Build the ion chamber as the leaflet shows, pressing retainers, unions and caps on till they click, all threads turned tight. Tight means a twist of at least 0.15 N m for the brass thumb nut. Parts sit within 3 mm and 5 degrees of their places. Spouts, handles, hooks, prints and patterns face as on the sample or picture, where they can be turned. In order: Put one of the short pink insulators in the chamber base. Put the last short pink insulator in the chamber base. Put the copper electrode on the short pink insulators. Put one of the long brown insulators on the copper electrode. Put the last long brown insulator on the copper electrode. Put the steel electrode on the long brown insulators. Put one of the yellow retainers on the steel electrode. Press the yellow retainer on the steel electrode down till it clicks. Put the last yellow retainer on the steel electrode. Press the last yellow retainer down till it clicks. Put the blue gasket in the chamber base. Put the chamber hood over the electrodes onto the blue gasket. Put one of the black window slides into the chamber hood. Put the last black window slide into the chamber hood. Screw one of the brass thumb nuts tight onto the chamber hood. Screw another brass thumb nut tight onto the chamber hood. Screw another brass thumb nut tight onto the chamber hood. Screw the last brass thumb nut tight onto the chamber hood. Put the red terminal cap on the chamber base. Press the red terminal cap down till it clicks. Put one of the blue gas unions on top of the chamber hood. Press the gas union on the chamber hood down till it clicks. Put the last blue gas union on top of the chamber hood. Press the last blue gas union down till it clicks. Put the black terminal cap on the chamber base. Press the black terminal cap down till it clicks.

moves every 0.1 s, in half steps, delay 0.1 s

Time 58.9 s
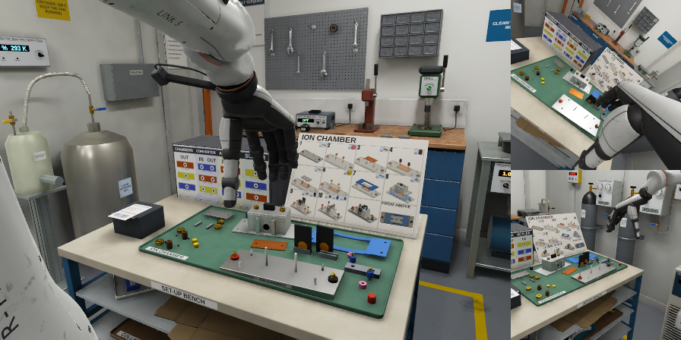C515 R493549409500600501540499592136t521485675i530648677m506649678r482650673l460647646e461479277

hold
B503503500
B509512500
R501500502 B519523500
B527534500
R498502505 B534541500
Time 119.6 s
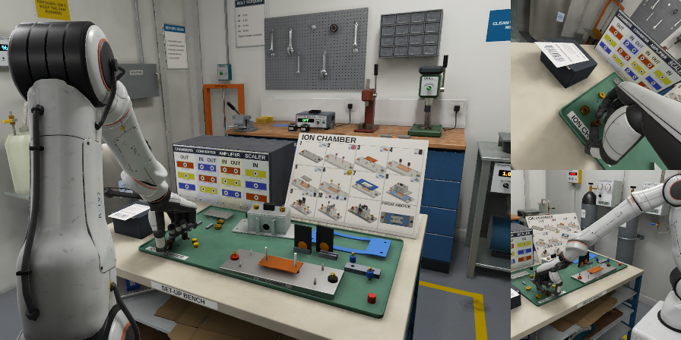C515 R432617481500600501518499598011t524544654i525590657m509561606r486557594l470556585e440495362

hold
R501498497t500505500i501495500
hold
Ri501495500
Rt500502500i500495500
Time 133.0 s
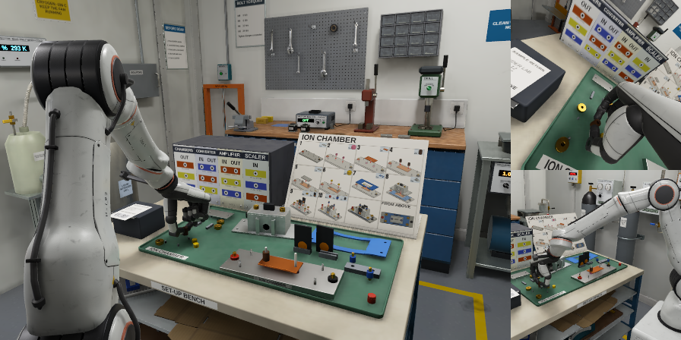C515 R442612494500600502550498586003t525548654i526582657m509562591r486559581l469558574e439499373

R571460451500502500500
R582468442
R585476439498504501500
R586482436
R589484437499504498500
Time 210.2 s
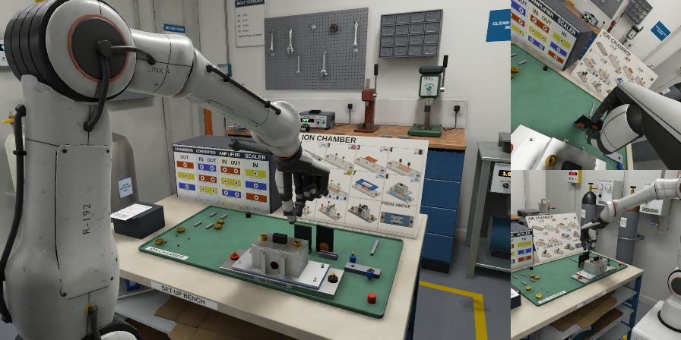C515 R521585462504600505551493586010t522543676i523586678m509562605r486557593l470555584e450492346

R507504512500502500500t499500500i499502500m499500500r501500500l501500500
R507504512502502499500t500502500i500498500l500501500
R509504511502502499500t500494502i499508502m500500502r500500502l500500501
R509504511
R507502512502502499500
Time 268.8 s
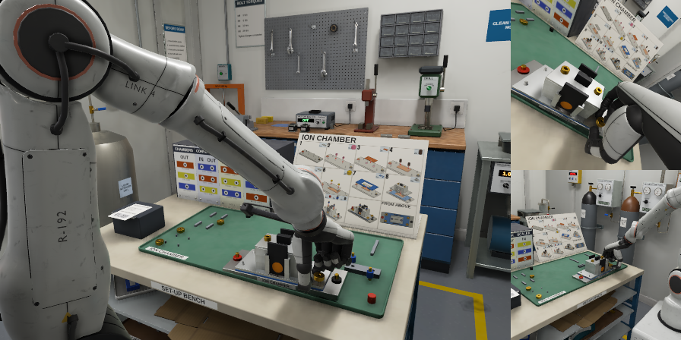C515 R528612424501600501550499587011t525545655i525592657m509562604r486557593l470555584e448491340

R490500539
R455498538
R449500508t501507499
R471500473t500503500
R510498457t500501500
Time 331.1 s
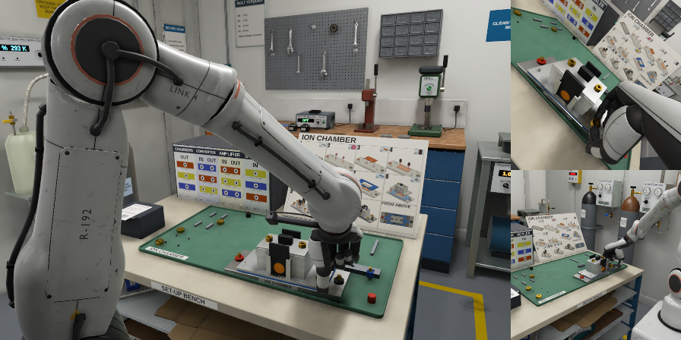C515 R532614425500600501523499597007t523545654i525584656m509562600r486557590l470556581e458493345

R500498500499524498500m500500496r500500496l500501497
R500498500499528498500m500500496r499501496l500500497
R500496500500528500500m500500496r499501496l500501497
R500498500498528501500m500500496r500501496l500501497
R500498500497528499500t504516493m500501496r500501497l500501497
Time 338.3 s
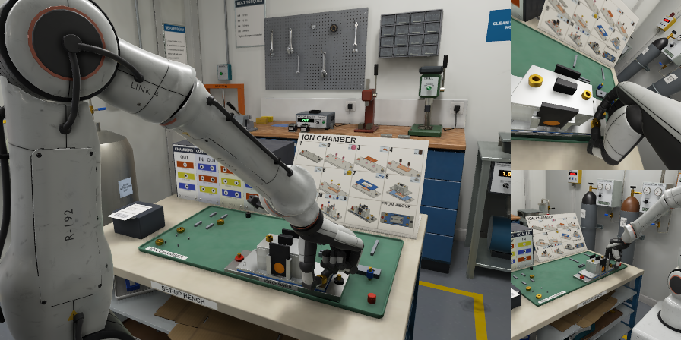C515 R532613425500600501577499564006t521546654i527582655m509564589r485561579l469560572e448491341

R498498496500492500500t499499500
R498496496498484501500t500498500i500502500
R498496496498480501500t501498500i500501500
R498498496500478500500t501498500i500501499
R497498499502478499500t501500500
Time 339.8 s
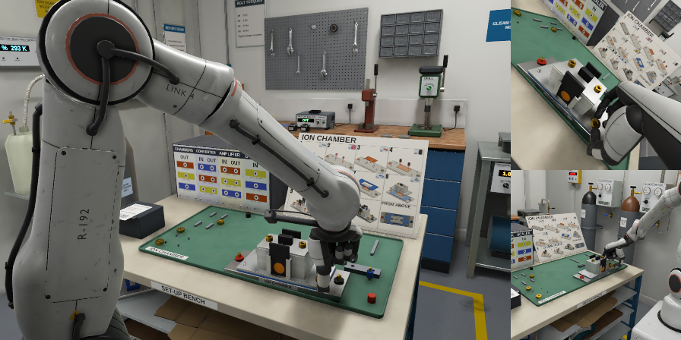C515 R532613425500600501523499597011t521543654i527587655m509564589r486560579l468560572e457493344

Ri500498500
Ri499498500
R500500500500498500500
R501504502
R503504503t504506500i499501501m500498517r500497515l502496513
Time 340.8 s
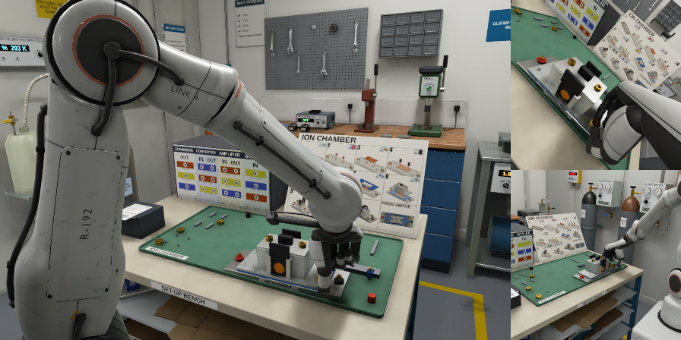C515 R532614425500600500522499597006t523546654i526584655m509562600r486558589l470557581e458493345

R498498501502504499500i503484492m500500496r500501496l501501497
R498498501502516499500t504519492m500500496l500501497
R498498501500526500500m500500496r500501496l500501497
R498498501500528500500m500500496r500501496l500501497
R498498501500530500500m500500496r500501496l500501497
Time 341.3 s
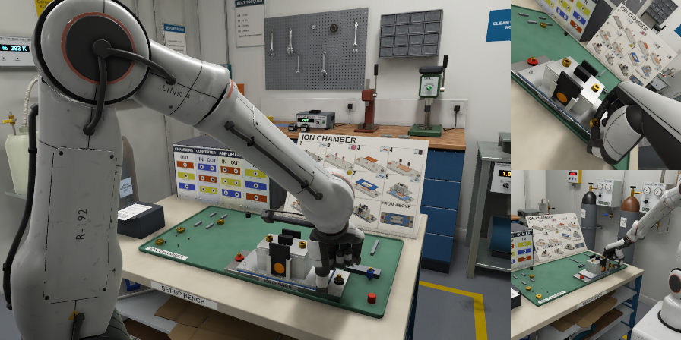C515 R533614425500600501535499594005t522546654i526584655m509562594r486559584l470558576e456492344

R496498502500530500500
R496498502500530500500i503486493m500502498r499502498l500501498
R496498502500528500500
R496498502499528498500
R496498502497528499500
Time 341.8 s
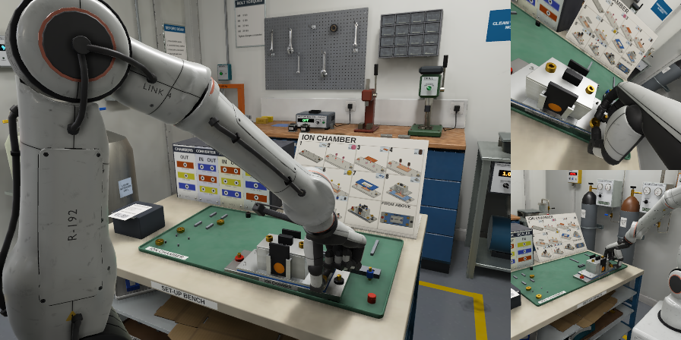C515 R533614425500600501558499581005t520547654i527583655m509564590r485561580l469560572e451492342

R497498503500526500500
R499498503500524500500
R498498501499524498500t510519492m500500499
R499498503499518498500
R499498503499510498500
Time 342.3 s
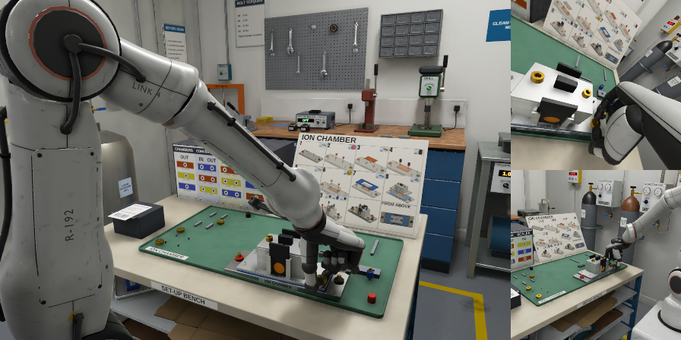C515 R532614425500600501575499566005t520547654i527583655m509564589r485561580l469560572e449491341

hold
R501498502
hold
Rt505511496i501492497
R502496499t500501500i500499500
R501496497t500499500i500501500
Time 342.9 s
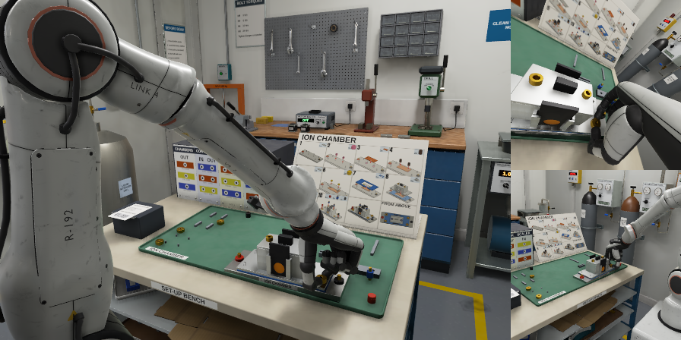C515 R532614425501600501576499565006t520546654i527583655m509564589r485561580l469560572e448491341

Rt500499500i500501500
Rt501498499i500502499
hold
hold
R500484500t500497500i499504500m500500501r500500501l500500501
R500468500t502497500i499506501m500499508r500498506l500500504
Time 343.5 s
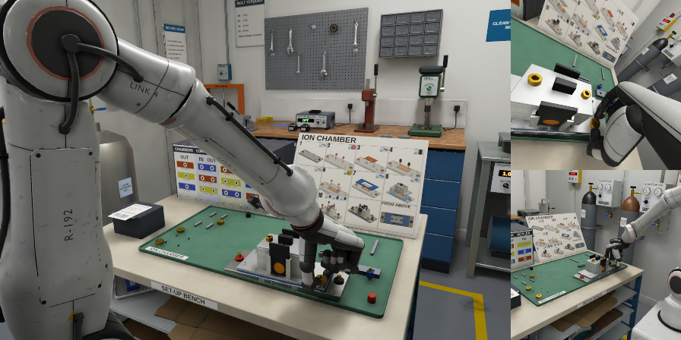C515 R532613424501600501576499564011t521543654i527586655m509564589r485561580l469560572e448491341

R499448498i498505501m500497510r500498505l501497507
R498430501t503499500i499503501m500498511r500498509l502495506
R491414510500498500500m499500508l501497505
R482410525501496502500i499501501m499501506r500499507l501498504
R466430549499494503500r500500503
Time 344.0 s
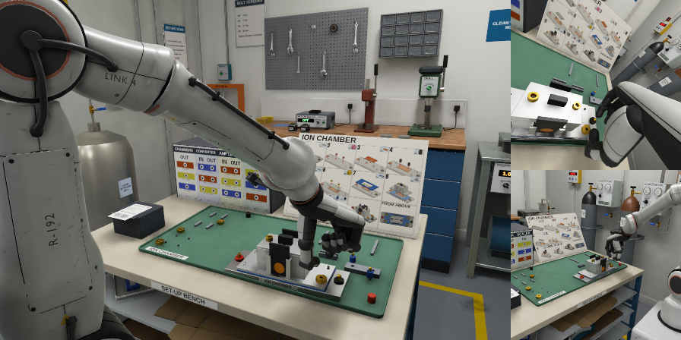C515 R532598425501600501576498565015t524540654i525592656m509561602r486558589l470555580e442491335

R453458569498490501500r500500503l501500503
R444486584500488500500m500500501r500500501
R441504587501488502500
R441516587501488502500
R441522587501488502500
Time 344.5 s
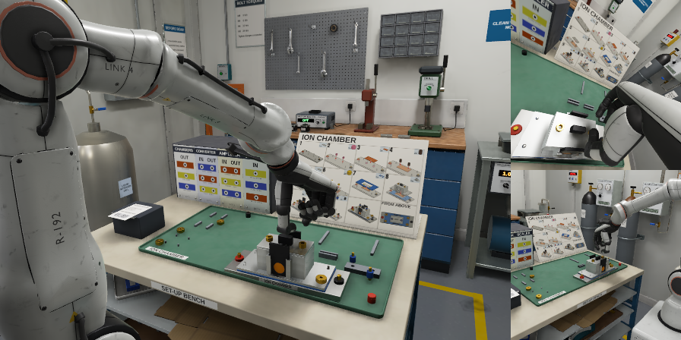C515 R519588443501600501571499571016t524540654i524593657m509561605r486558593l470555584e443491336

R441524587503488501500
R440524585503488501500
R439522584503490501500
R440522585503490501500
R442524585503488501500
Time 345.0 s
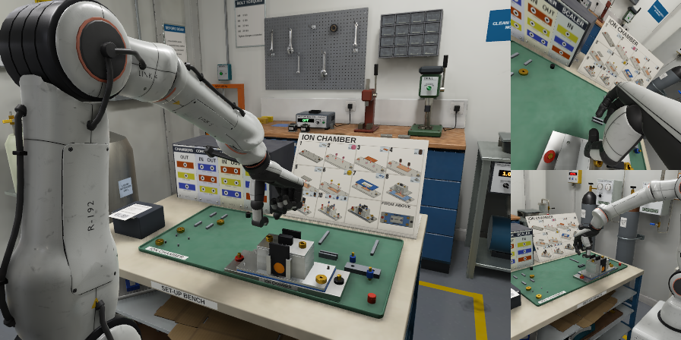C515 R503594467500600500563500578016t524540654i524593657m509561605r486558593l470555584e449492350

R442524585503488501500
R441524587503488501500
R442522585503488501500
R442522585504488500500
R442522585504488500500
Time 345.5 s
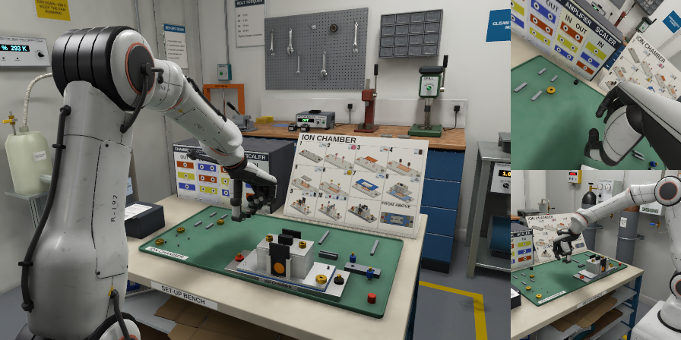C515 R488600490500600500554500584016t524540654i524593657m509561605r486558593l470555584e451497367

R440524585503488501500
R443524582503490501500
R453522569503492501500
R462518555503492501500
R475514539504494500500
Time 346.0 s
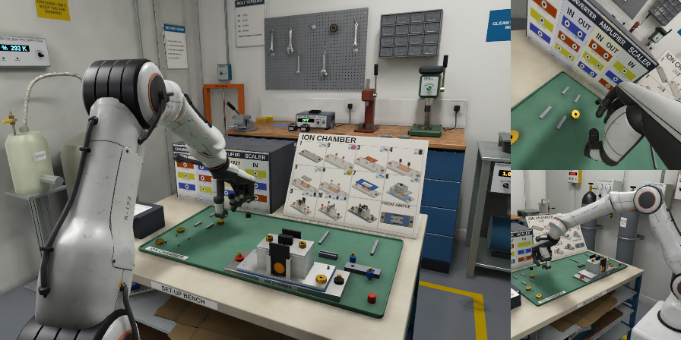C515 R472606512500600500546500589016t524540654i524593657m509561605r486558593l470555584e449506385

R484512524504496500500
R492506512
R497502503
hold
hold
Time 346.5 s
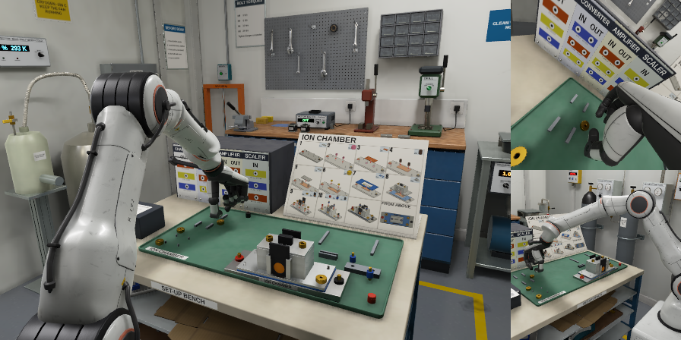C515 R468609519500600501543499590016t524540654i524593657m509561605r486558593l470555584e448510390

hold
hold
hold
R503498497
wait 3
R496506500
R490514502
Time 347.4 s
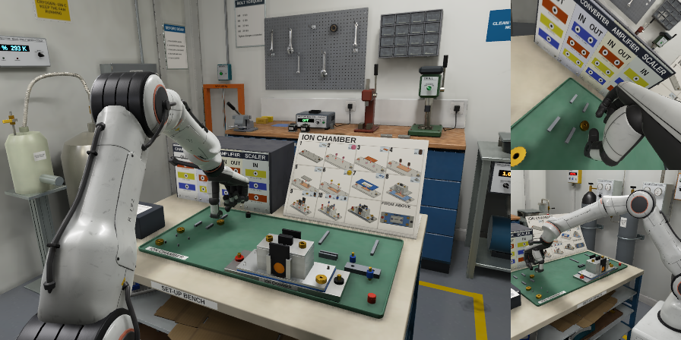C515 R468609519500600501543499590016t524540654i524593657m509561605r486558593l470555584e449510390

R486526502
R486532502500500500500
R491530499
R497524499
R501512497
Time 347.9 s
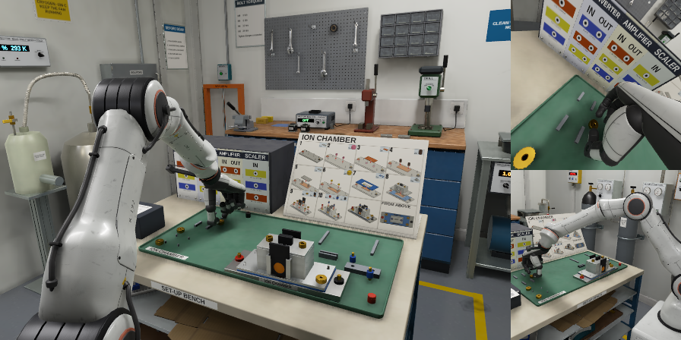C515 R465616520500600501543499590016t524540654i524593657m509561605r486558593l470555584e448512393

R501506497
hold
hold
Rt500503501i500497500
Rt501505501i501495500
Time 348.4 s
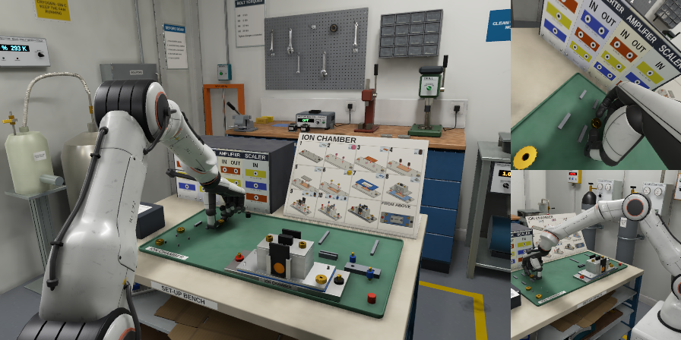C515 R465619520500600501543499590016t524540654i524593657m509561605r486558593l470555584e448513393

Ri501494500
Rt500503500i501494500
Ri501494500
Rt499502500i500494500
Rt500499499i500498499
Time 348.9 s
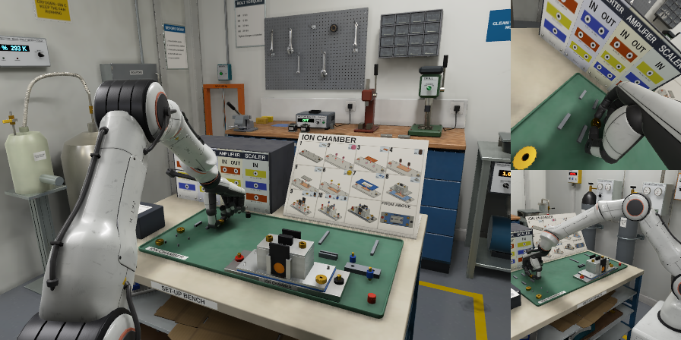C515 R465619520500600501543499590008t524545655i526586657m509561605r486558593l470555584e448513393

Rt501503497i500497497m500500497r500500497l500501498
Rt501506496i501495496m500500495r500500496l501500496
Rr500500496l501501496
Rt501506499i501494498m500500495r500500496l501501496
Rm500500496r500500496l501501496
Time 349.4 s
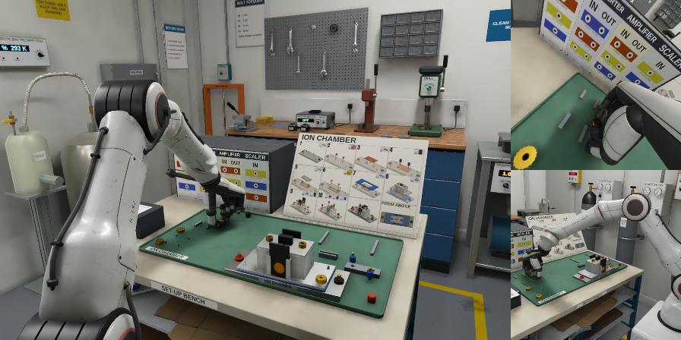C515 R465619520500600501543499590006t524545653i525585656m509561600r486558589l470556580e448513393

Rt501506499m500500496r500501496
Rm500500496r500501496l500501497
Rm500500496r500501496l500501497
R501496497m500500496r500501496l500501497
R503484497m500501496r500501497l500501497
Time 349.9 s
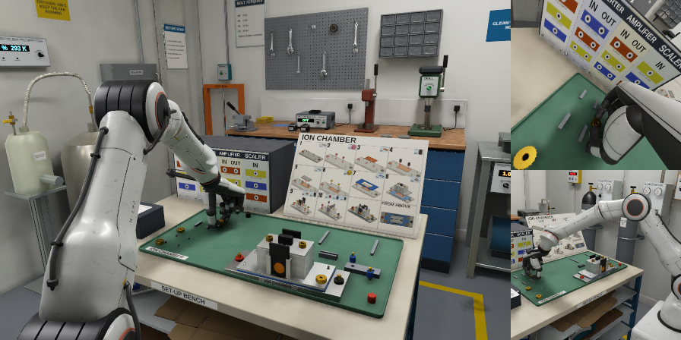C515 R465619520500600501543499590006t524546654i525585656m509562593r486558583l470558575e448513393

R504470494
R510450487500498500500m500502498r499502498l500501499
R521440476500496500500
R539438458500494500500
R553444439498490501500
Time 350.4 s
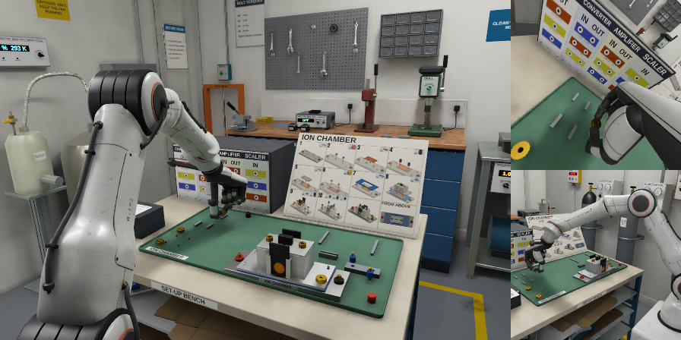C515 R468608516500600502541498591007t524546654i525585656m509564589r486560580l469559573e448509389

R563456428498488501500
R568466424500488500500
R568476424498490501500
R570478423498490501500
R570480423498488501500
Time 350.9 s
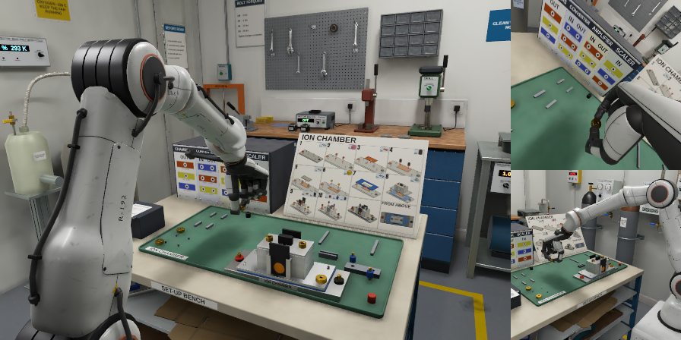C515 R485598498501600501531498595007t524546654i525585656m509564589r486560580l469559572e453500372

R570480423498488501500
R566482425498488501500
R568482424498488501500
R569480422498488501500
R568480424498488501500
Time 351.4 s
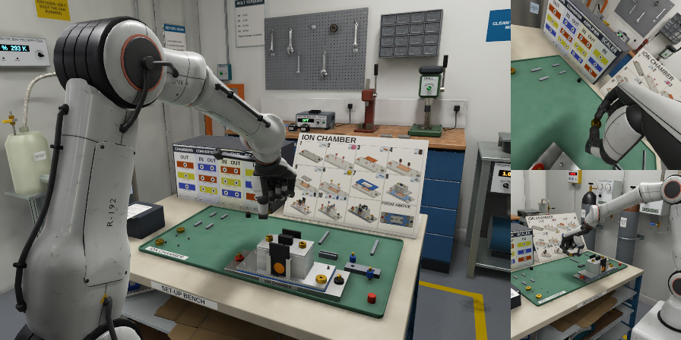C515 R504594477500600502520498598007t524546654i525585656m509564589r486560580l469559572e455495359

R569482422497488499500
R571482421497488499500
R569482422498488501500
R570488423498488501500
R571500421497488499500
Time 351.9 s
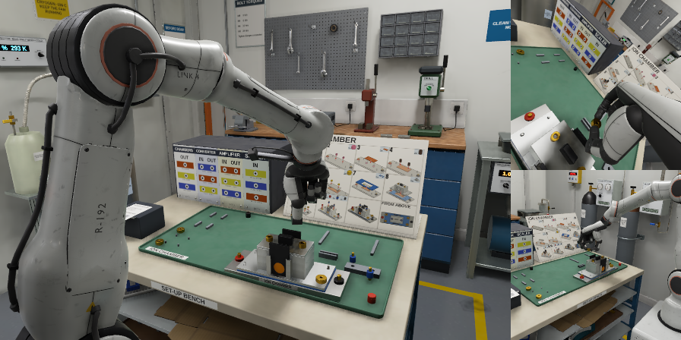C515 R522589457501600502509498600007t524546654i525585656m509564589r486560580l469559572e457494351

R568514424496488500500
R556540436496490502500
R548562448498492501500
R528570469
R512566486497498499500
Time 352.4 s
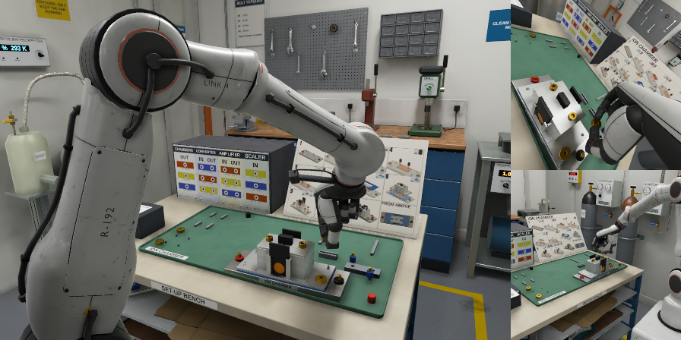C515 R538598440500600502500498600007t524546654i525585656m509564589r486560580l469559572e465495351

R500548496
R497530499
R497514499
R497508499
hold
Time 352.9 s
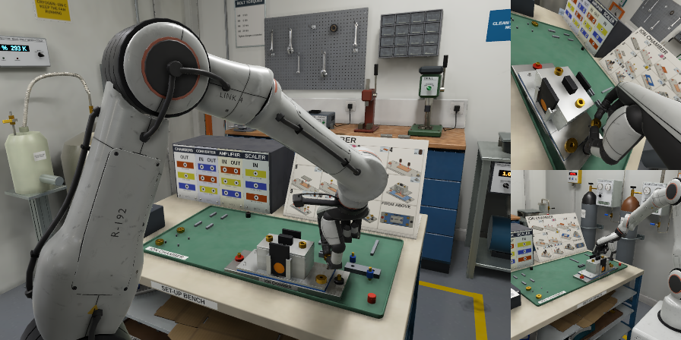C515 R539608440501600501499499600007t524546654i525585656m509564589r486560580l469559572e469497354

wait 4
R497498499
hold
R497498499
hold
hold
R499500498
R499504498
R497506499
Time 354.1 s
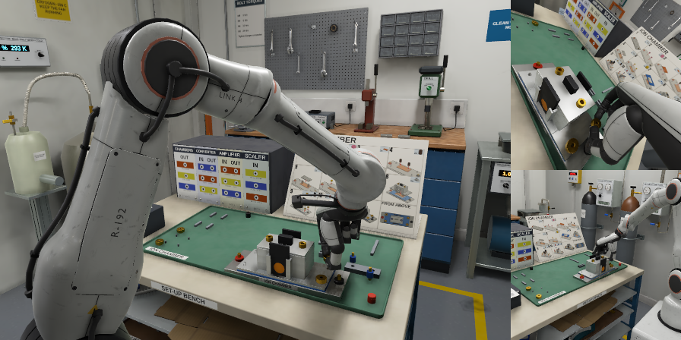C515 R538609440501600501499499600007t524546654i525585656m509564589r486560580l469559572e469497354

R497506499
R497504499
R499504498
R499506498
R499506498
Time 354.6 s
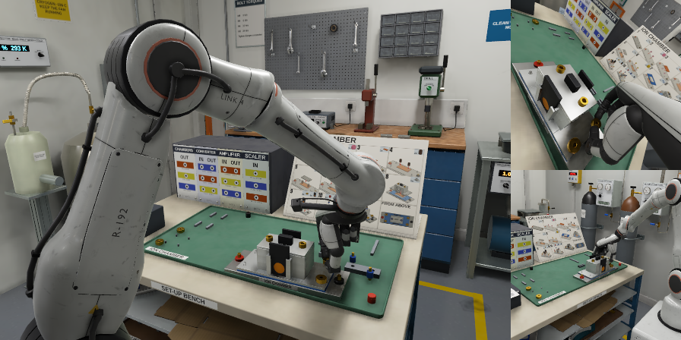C515 R538611440501600500499500600007t524546654i525585656m509564589r486560580l469559572e470497354

R500506500
R500506500
R499504498
R499498498
hold
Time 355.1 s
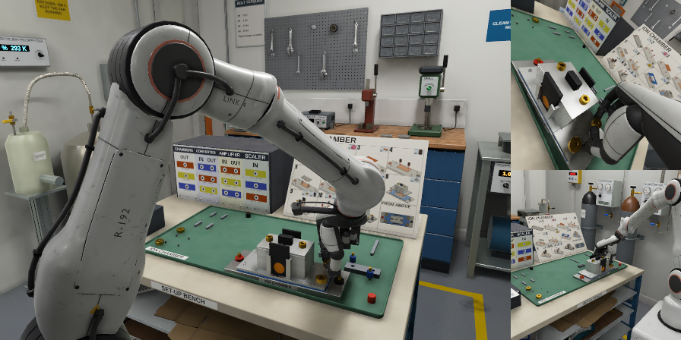C515 R538612440501600501500499600007t524546654i525584656m509564589r486560580l469559572e471498355

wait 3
R499498498t501504498i501495498
R499496498t500501499i500498499
Rt500499500i500501500
Rt500499500i500501500
Rt500498500i500502500
hold
R501498502
R515498509494500500500t500501500
R521498515487502501500t500501500i500502500m500499505r500499502l501498503
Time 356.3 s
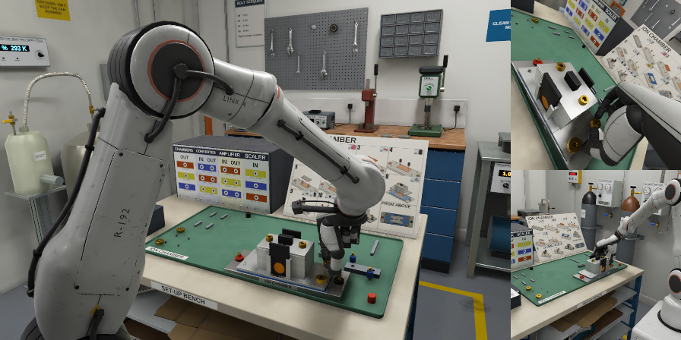C515 R539612440501600500500500600011t524543654i525587656m509564589r486560580l469559572e470498355

R490498513
R454498504t500503499r501499502l500499502
R452498483t502505499r501500502l500500501
R481498469t503507498
R526498474t501503500m500499502r499499503l501500502
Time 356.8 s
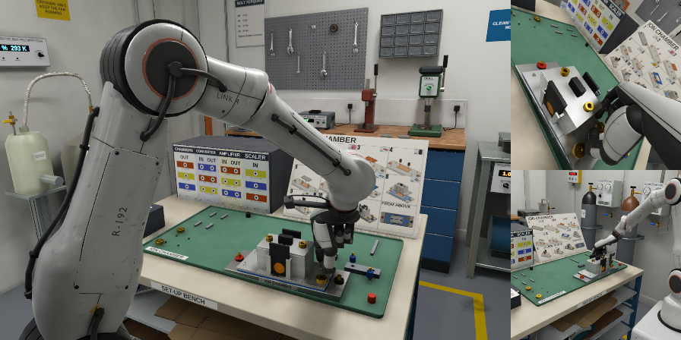C515 R535612439501600495500505600011t524544654i525589657m509563594r487559583l469558575e469497355

R553500491498500501500t500500501m500499506l501499505
R544502517t500499501m500499507r499499503l501498506
R512502530i500496499r500500503l501498503
R471498523i500499500m500500503r500500503l500500502
R446498505m500500503r500500503l500500502
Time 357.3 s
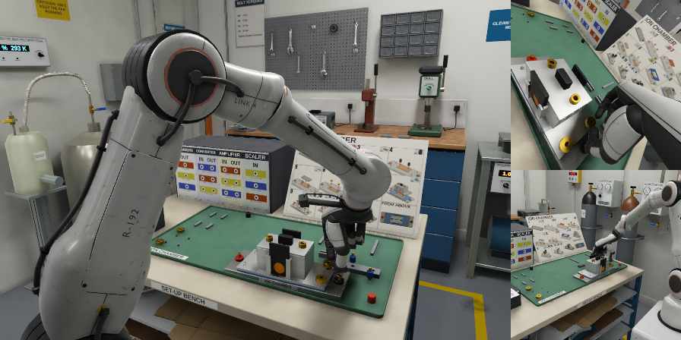C515 R542612441500600494500506600011t524542655i525589657m509561601r486558588l470556581e473499357

R452498483r500500503
R483498468t503506498r500500503
R526498474t501502499r500499502l501500501
R553500491m500501501r500499502
R545500516t499499500
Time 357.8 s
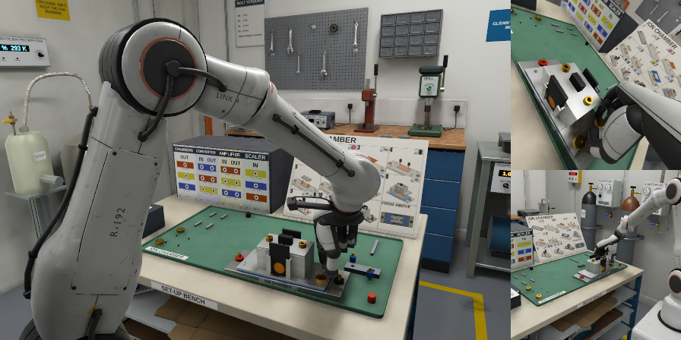C515 R538612437500600495500505600011t525545654i525592658m509561604r486557592l470556583e469497354

R514500529l500500501
R471500525
R446498505r500500501
R454498482t504504499
R483500468
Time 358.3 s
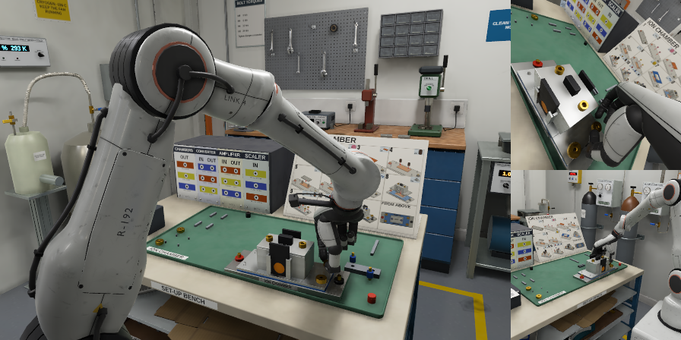C515 R536612441500600494500506600014t522541655i525589657m509562605r486557594l470556584e470498356

R526500474m500500501
R553498491
R545500516t499500500
R512500530
R471498525
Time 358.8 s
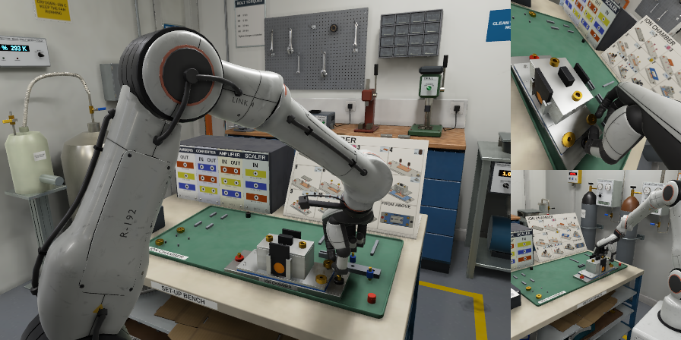C515 R542612440500600494500506600010t525545654i525590657m509562605r486557594l470556584e473499356

R446498505
R451498481t503503500
R483500468t505506499
R526498474t502502500
R553500491
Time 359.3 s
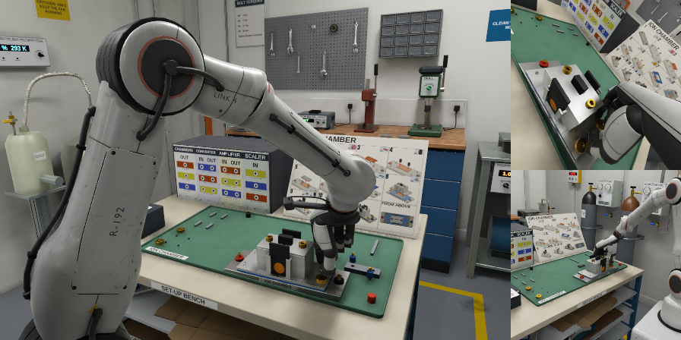C515 R536612437501600495500505600010t525544655i525590657m509562605r486557594l470556584e468497354

R543500515t499499500
R514500529
R471498525
R447498507
R454498482t503504499
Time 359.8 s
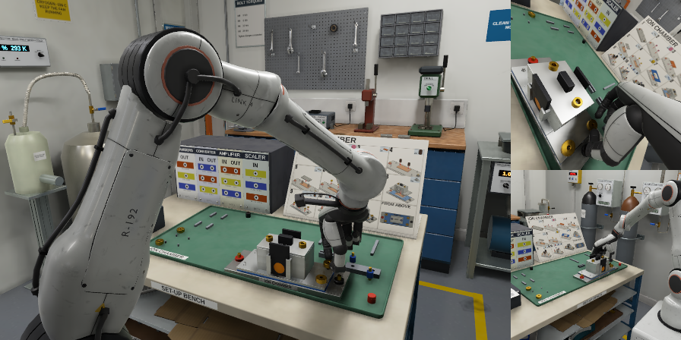C515 R539612441500600494500506600016t521539656i525590657m509562606r486557594l470556584e472499357

R483500468t504507498
R525498472t501503499
R553498491t500501500
R545500516t499499500
R512502530
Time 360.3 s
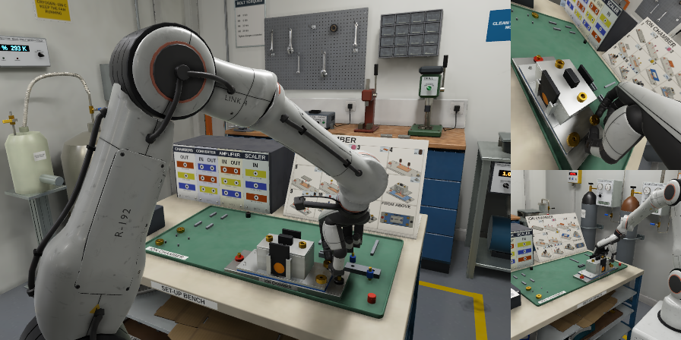C515 R541612438501600494500506600010t525545654i525591657m509562606r486557594l470556584e471498355

R471498523t500499500
R446498505
R452498483
R483500468t504506499
R525498472t501503500
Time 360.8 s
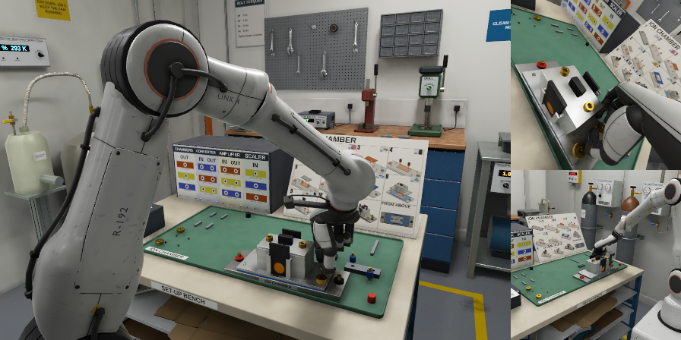C515 R535612439501600494500506600011t524543655i525589657m509562606r486557594l470556584e469497355

R550498490t500501500
R530500505
R494500511t500499500
R480498510t500499500i500497499
Ri500499499
